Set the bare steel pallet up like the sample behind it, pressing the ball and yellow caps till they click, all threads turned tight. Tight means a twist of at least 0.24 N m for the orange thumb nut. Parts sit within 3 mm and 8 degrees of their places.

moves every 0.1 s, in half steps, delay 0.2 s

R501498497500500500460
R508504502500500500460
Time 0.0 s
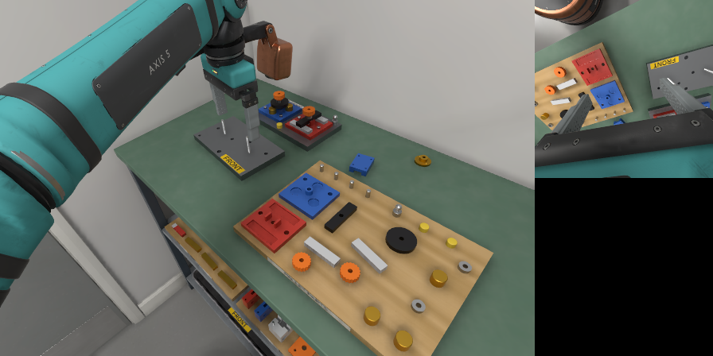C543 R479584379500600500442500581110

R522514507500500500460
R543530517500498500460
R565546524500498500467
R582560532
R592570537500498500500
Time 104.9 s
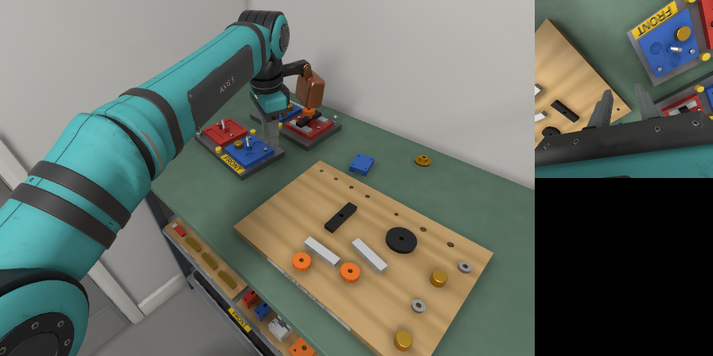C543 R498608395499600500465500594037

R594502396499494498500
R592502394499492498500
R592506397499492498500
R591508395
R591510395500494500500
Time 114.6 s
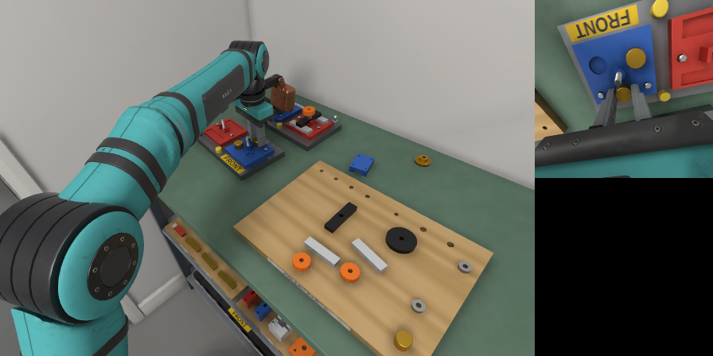C543 R483631428500600500438500578034

hold
hold
R501496497
hold
hold
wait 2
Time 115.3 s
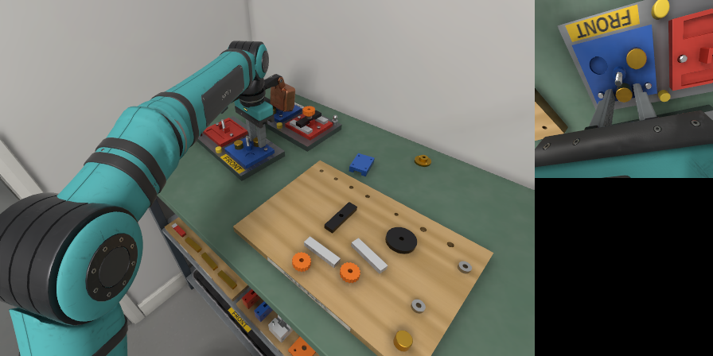C543 R483631427500600500437500578032

R499480498
R501462494
R507436481
R516420460500500500505
R529422429
R540438403
R551456386
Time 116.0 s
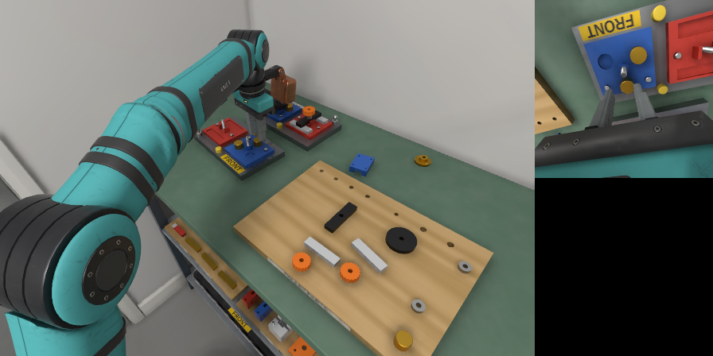C543 R485620424500600500437500578037

R554468379
R556476375
R555482374
R555486374
R555490374
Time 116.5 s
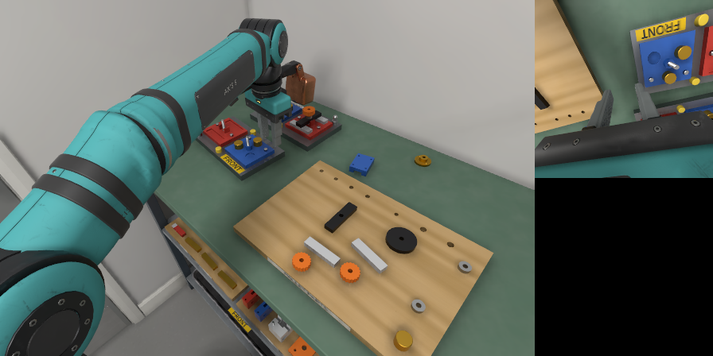C543 R496613400500600500437500578037

R555492374
R555494374
R555496374
R555500374
R555502374
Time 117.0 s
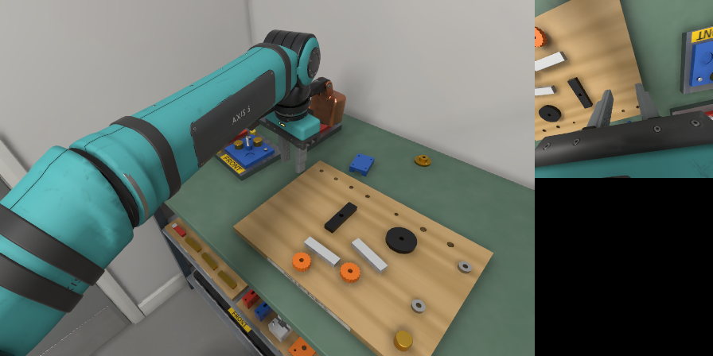C543 R507611376500600500437500578037

R555504374
R555504374
R555506374
R555508374
R556512375
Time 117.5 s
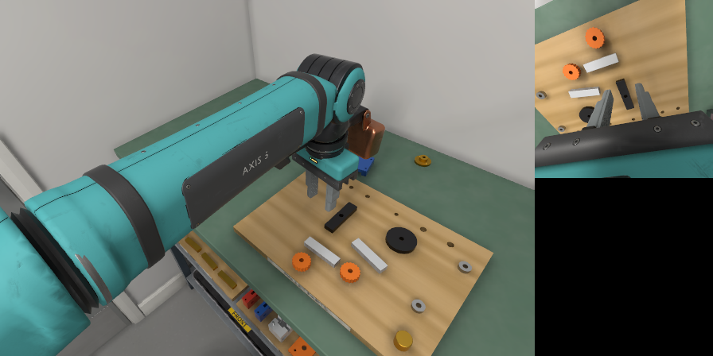C543 R519612349500600500437499578037

R556514375
R556516375
R554518376
R552524378
R551530383
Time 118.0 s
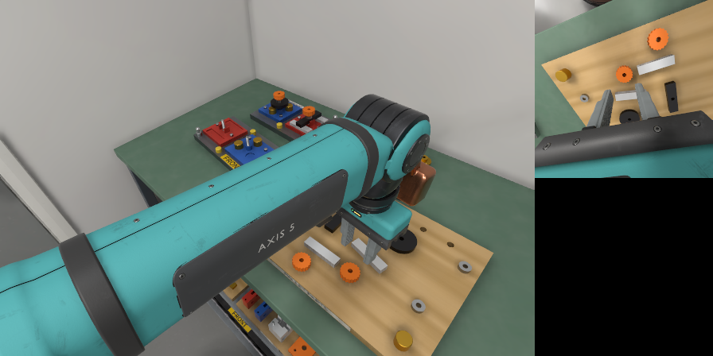C543 R532616320500600501437499578037

R546536394
R537540419
R523538445
R513526472
R504512488
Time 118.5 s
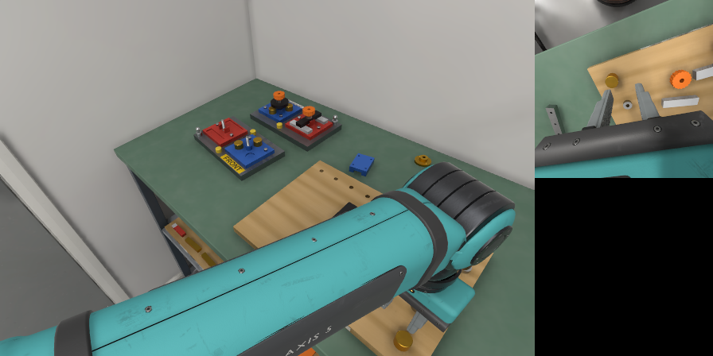C543 R542623298500600501437499578037

hold
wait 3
R498500501
hold
hold
R498498501
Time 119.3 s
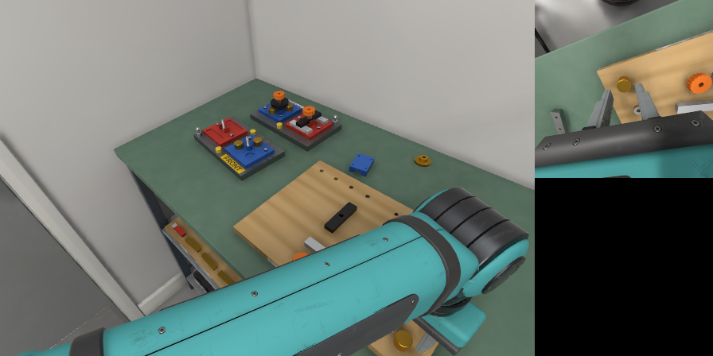C543 R544626295500600500437500578037

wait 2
R498510497
R497522495
R497530495
R498528497
R497522499
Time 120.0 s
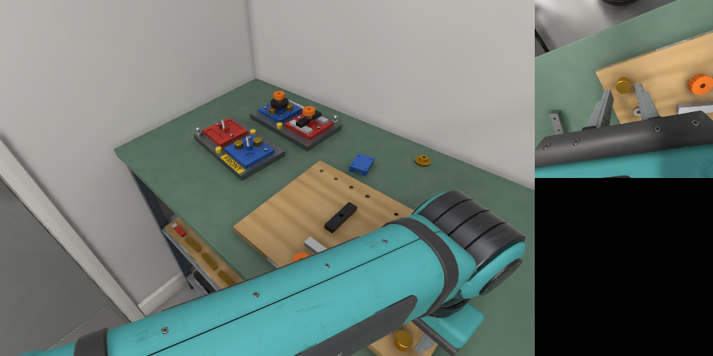C543 R543628295500600500437500578037

R497514499
R497508499
hold
hold
R499498498500500500463
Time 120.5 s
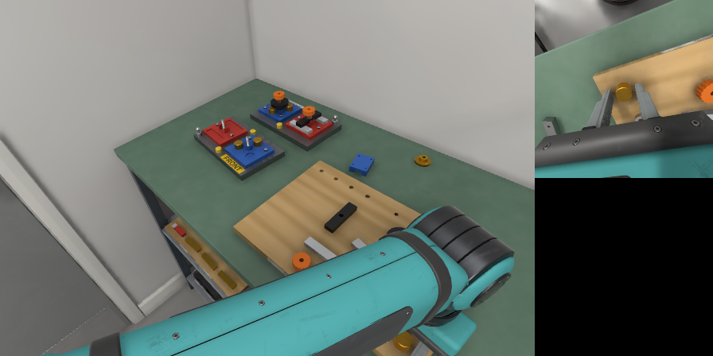C543 R543633295500600500437500578037

hold
hold
hold
hold
hold
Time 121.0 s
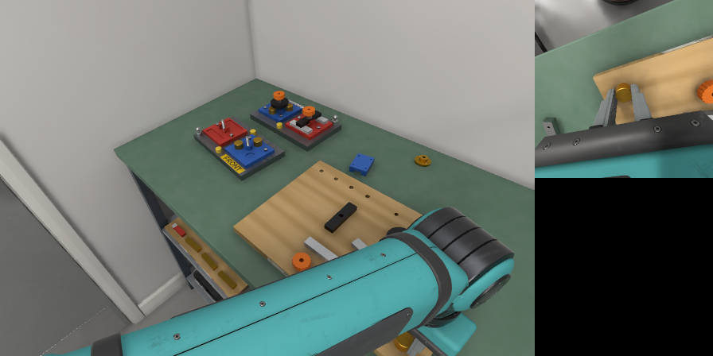C543 R543633295500600500437500578023

R496482505
R492468513
R477456537500498500500
R463454563500496500500
R450458590500494500500
R442464604500492500500
R438472612501490502500
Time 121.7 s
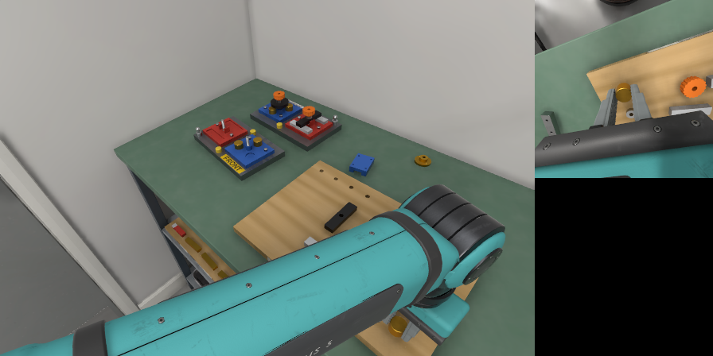C543 R540627300500600500437500577023

R436476616503488501500
R436482616503488501500
R436482616503490501500
R435486614501490502500
R436488616501490502500
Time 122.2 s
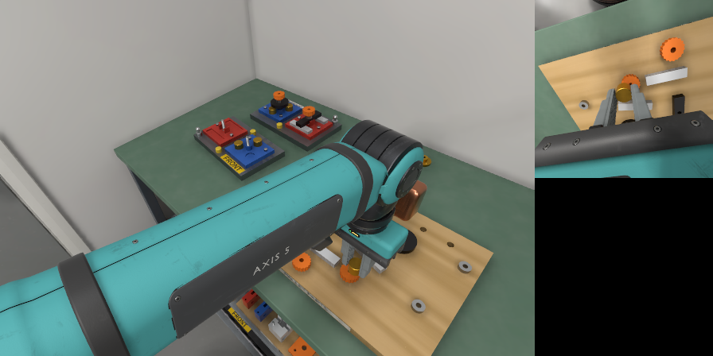C543 R528621324500600500431501572024

R434492617501490502500
R434492617501490502500
R434494617503490501500
R436496616502488499500
R436498616502488499500
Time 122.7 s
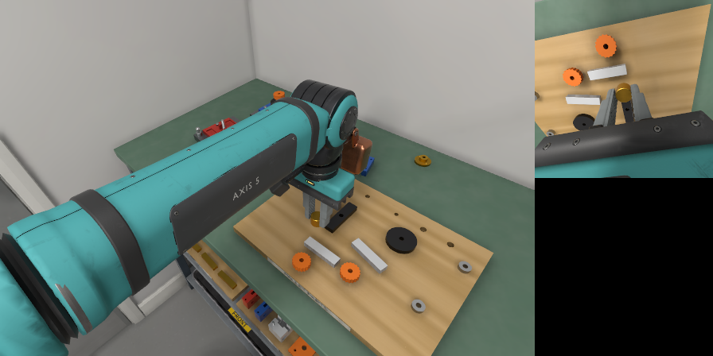C543 R514619349500600499426500567024

R436498616501490502500
R436500616501490502500
R438502615501490502500
R436504616501488502500
R438508615501488502500
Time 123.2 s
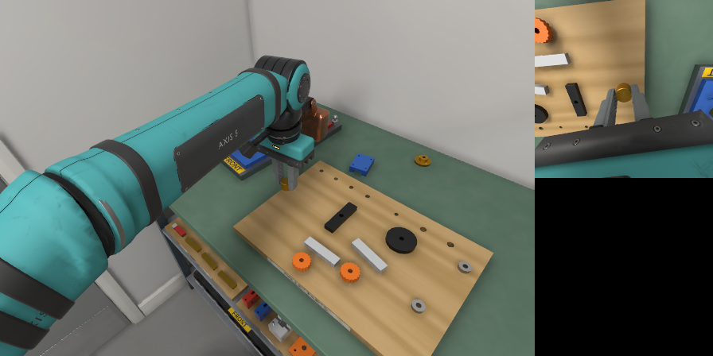C543 R500619374500600500421501561024

R438510615501490502500
R438516612503490501500
R440520608502490499500
R445526597502490499500
R458532574501490502500
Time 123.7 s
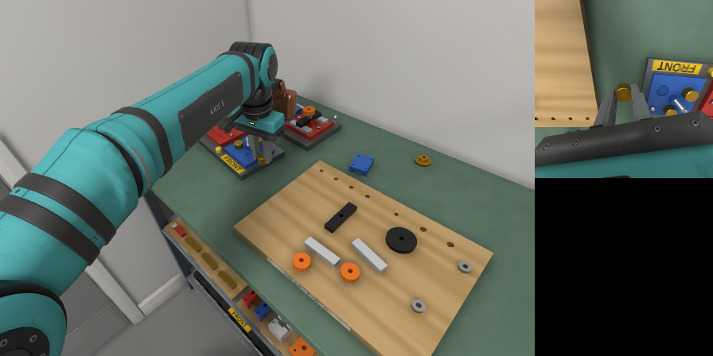C543 R485622402500600500415500553024

R472532548501492502500
R487522523
hold
hold
R499498498
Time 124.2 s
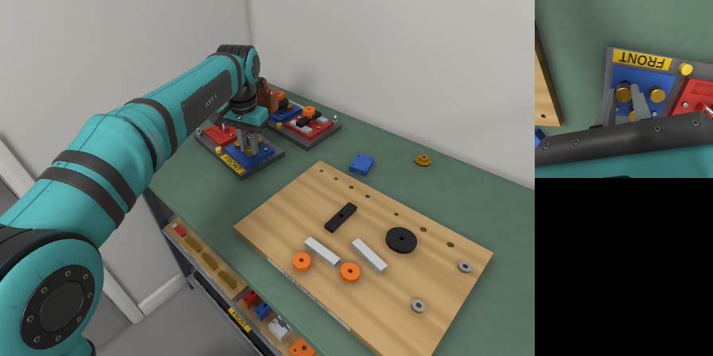C543 R478628415500600500413500549024

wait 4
R499496496
R501496494
hold
hold
hold
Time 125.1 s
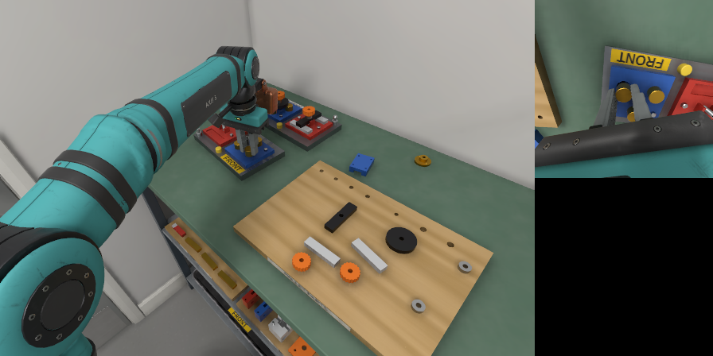C543 R478629415500600500413500549024

R499498498
R499502498
R499508498
R501512497
R501508497
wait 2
